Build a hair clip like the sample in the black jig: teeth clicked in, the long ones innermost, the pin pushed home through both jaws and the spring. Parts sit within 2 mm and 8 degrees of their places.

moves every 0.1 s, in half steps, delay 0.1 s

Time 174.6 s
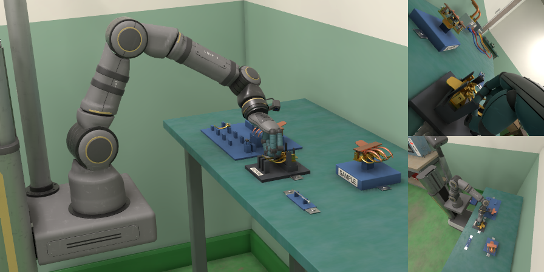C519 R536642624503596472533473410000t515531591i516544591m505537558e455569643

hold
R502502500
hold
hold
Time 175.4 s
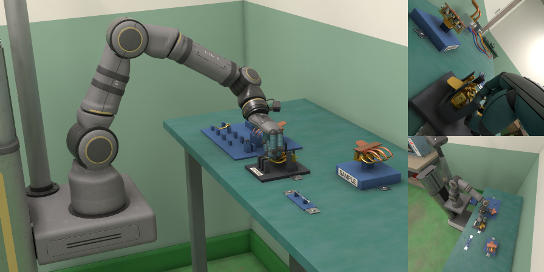C519 R536643624502596472534473410000t515531591i516545592m505537558e455570643

hold
hold
R503500496
hold
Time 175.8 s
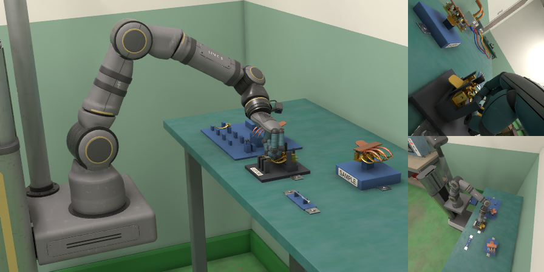C519 R535642624495595469536473411000t515532591i516545592m505537558e457571644

R503502496
R500502498
hold
hold
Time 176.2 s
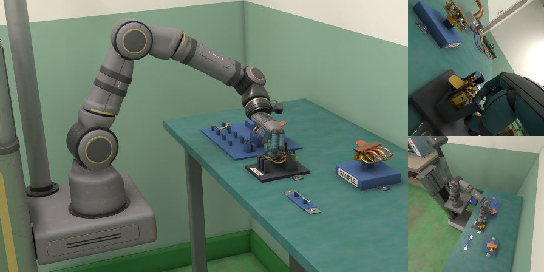C519 R535642624495595469536473411000t515532591i516545592m505537558e457571644

hold
hold
hold
R500502498
hold
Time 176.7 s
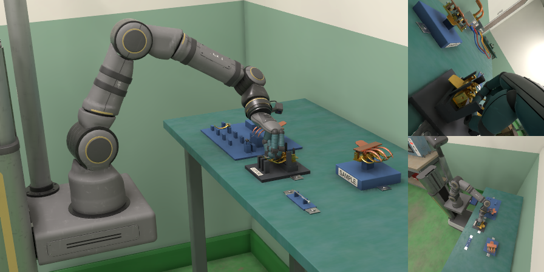C519 R535642624495595469536473411000t515532591i516545592m505537558e457571644

hold
R500498498
R500492498
R498476498
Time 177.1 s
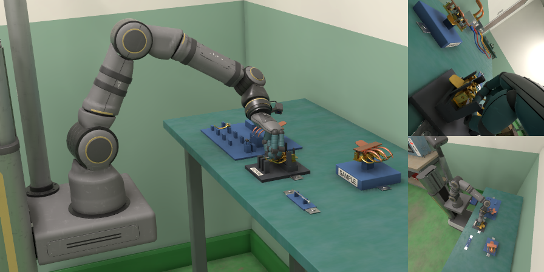C519 R535642624495595469536473411000t515532591i516545592m505537558e457571644

R498456500
R492434511
R483424525
R472440550500500502500
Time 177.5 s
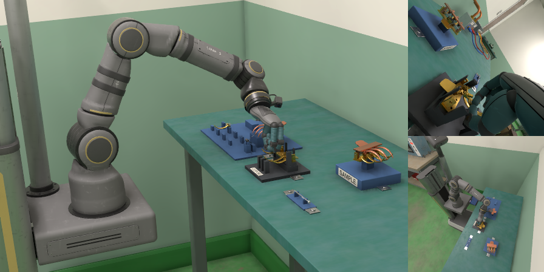C519 R535635624495595469536473411000t515532591i516545592m505537558e453569642

R462466572
R457488588497502507500
R455496597496504509500
R455500597495504513500
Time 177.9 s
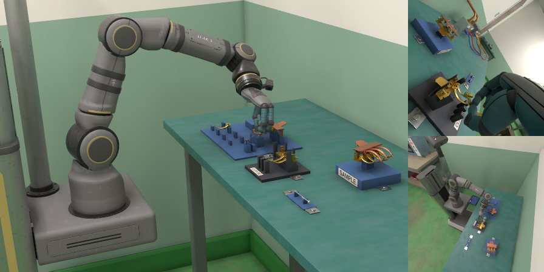C519 R530629634494595469536473411000t515532591i516545592m505537558e451568643

R455502599495504513500
R453502597495504513500
R453502597495504513500e522518533
R454504595495506513500
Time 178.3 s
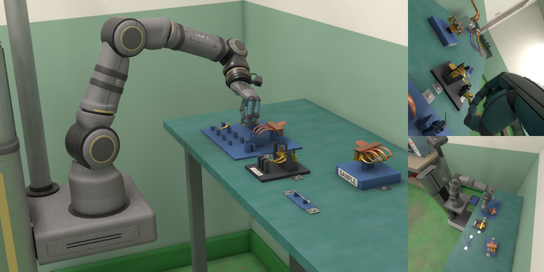C519 R522629651487593466536473411000t515532591i516545592m505537558e453570649

R459512590495504513500
R469538569495504513500
R479562545495504513500
R492570519
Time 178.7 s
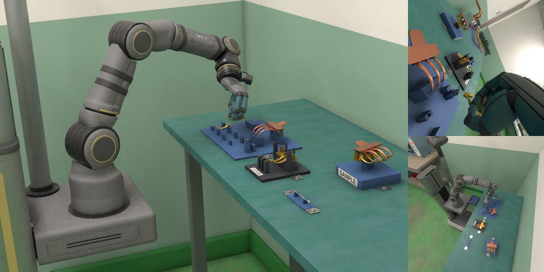C519 R515632667478591464536473411000t515532591i516545592m505537558e458575656

R497560506499502506500
R500536500
hold
hold
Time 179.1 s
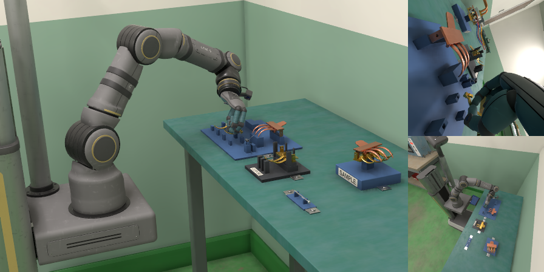C519 R514641668475589463536473410000t515532591i516545592m505537558e460577658

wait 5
R502498498
hold
hold
hold
R500504500502502498500
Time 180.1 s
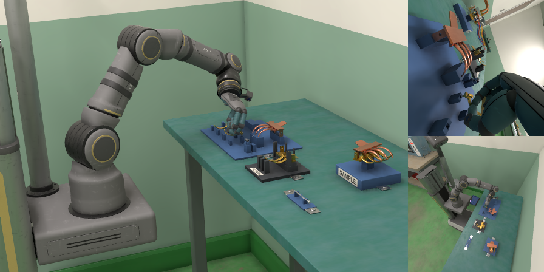C519 R514642668475590463536473410000t515532591i516545592m505537558e460577658

R500506500507502497500
R500508500
R500506498505500497500
hold
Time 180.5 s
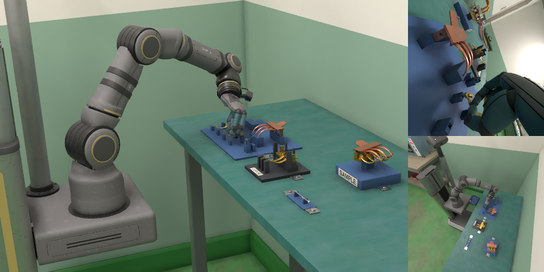C519 R514643669476591466534475409000t515532591i516545592m505537558e460577658

hold
hold
hold
R500502500
R500504500503500493500
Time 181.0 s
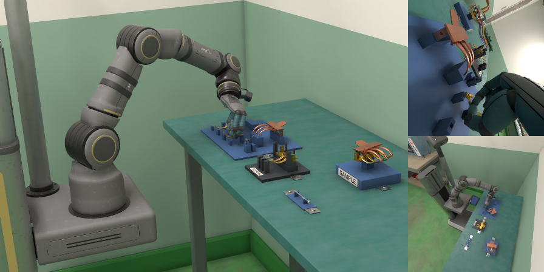C519 R514643668476591466534475409000t515532591i516545592m505537558e460577658

R498506498505500487500
R498504498507500487500
R498500498503500493500
Rt500503498i500498499
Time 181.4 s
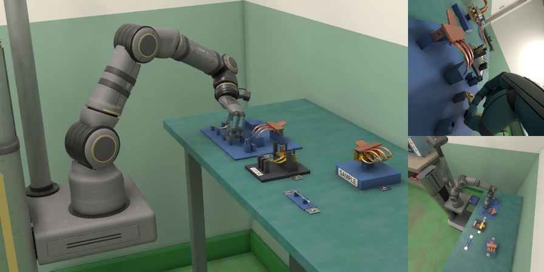C519 R514644669482593468533475409000t515532591i516545592m505537558e459576657

hold
hold
R500500498t500501499i500499500
Rt501500500i501500500
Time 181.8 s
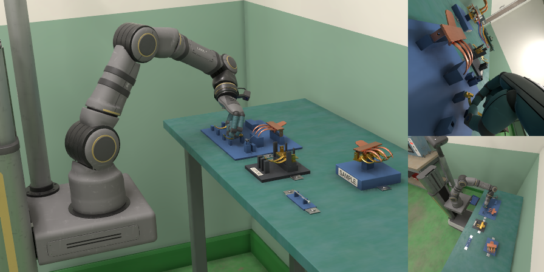C519 R514644669482593469533476409000t515532590i516545592m505537558e458575657

R502502498t500499500i500501500
Rt500498500i500502500
Rt500497500i500504500
Rt500496500i499506500m500500502
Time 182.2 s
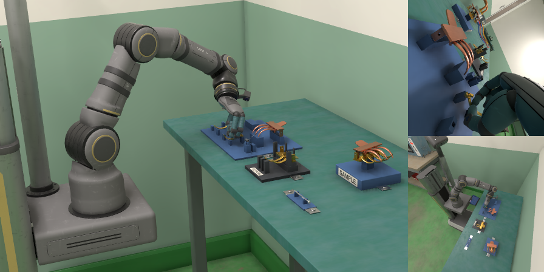C519 R514644669482593469533475409000t515530590i516547592m505537558e458576657

Rm500500503
Rt499498500m500499504
hold
Rm500500502
hold
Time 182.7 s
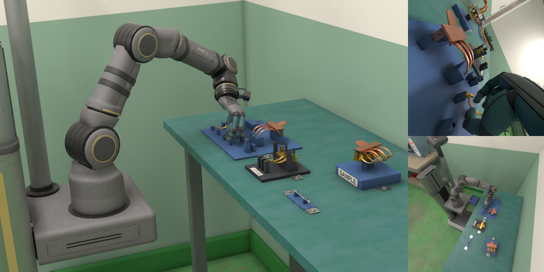C519 R514644669482593469533476409004t515527590i515552592m505537562e458576657

hold
R500500498503500494500
R498500498509500483500
R498502498515500472500
R498502500518500467500
R498504500519500465500
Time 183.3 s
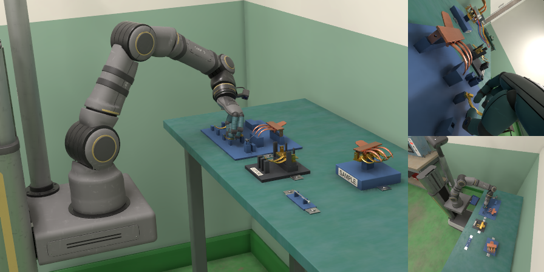C519 R514645668489595472531476408004t515527591i515552592m505537562e456574655

R498504500518500467500
R500504498519500465500
R500504498519500465500
R500504498516500470500
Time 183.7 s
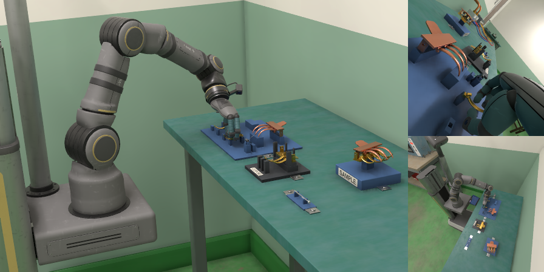C519 R514645669511598483526481405004t515527591i515552592m505537562e449569651

hold
R500502500505500493500
hold
hold
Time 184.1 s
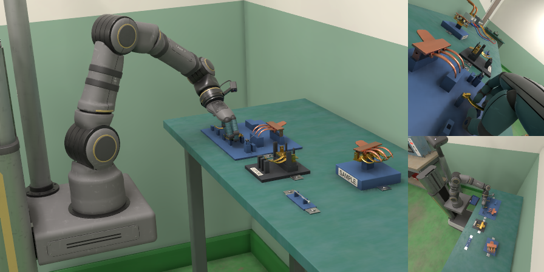C519 R515646669522597488524483404004t515527591i515552592m505537562e447568649

hold
R504498499500496500500
R504498499500492500500t500503500i500497500
Rt500505500i500495500
R502500498i500495500
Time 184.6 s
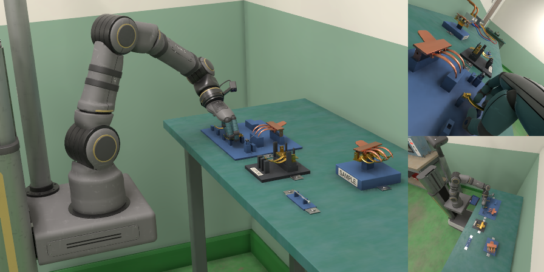C519 R515646669522597489527484405002t515528591i515550592m505537562e447568649

Rt500504500i501494500
Ri501494499
Rt500500499i500498498
Rm500500498
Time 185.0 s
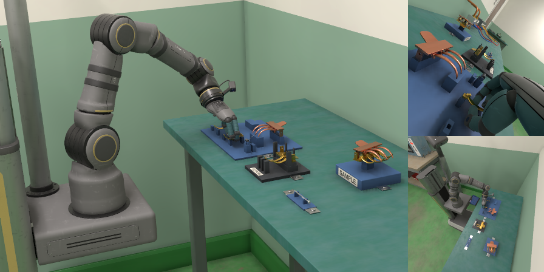C519 R515646669522597490528483405000t514532591i516546593m505537562e447568649

R502496500i500499498m500500497
R502488498t501503499i501497499
R502470498499500504500m500500497
R503454494497502506500
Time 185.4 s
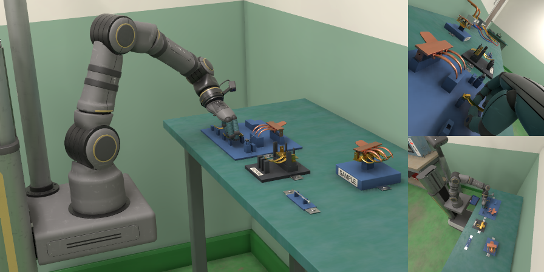C519 R515645669522597490528483405000t514531590i516546591m505537560e447568649

R515442476497502507500i500498499
R526442450494504509500
R542458416494504509500
R551478394494504509500
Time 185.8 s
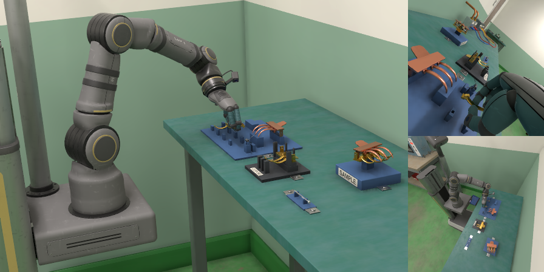C519 R517637666518598488527483405000t515531590i516545592m505537558e445567646

R557492379494504509500
R558498375494504509500
R554500384494504509500
R550500397494502509500
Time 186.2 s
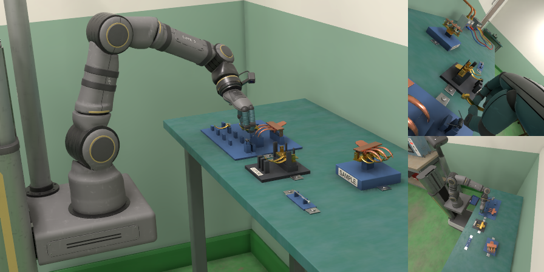C519 R526635645512598484526481405000t515531590i516546592m505537558e446566642

R539500420495502507500
R530500438495502507500
R517500465
R509498483
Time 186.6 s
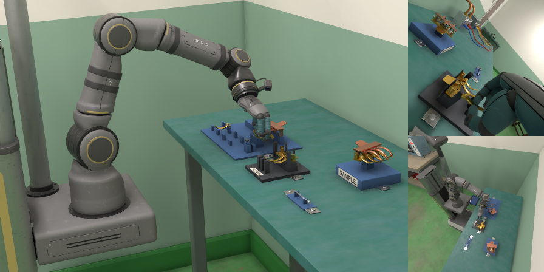C519 R532635631507598481525480405000t515531590i516546592m505537558e449567641

hold
hold
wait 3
R500502500
hold
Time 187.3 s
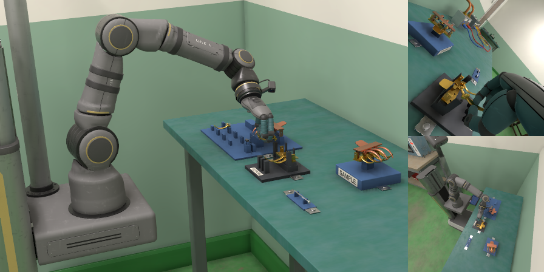C519 R532634630506598480525479405000t515531590i516546592m505537558e449567641

hold
R502500500
hold
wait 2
R505502487
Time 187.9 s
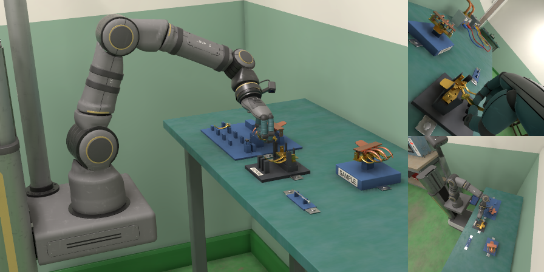C519 R532635630506598480525479405000t515531590i516546592m505537558e450567641

R511506474500502500500
R515518464
R515528466
R511534476
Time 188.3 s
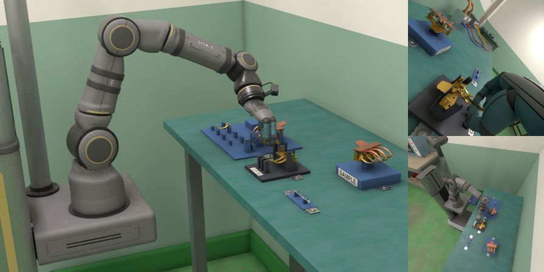C519 R534637626506598480525479405000t515531590i516546592m505537558e451568641

R505530487
R503522494
R500514498
hold
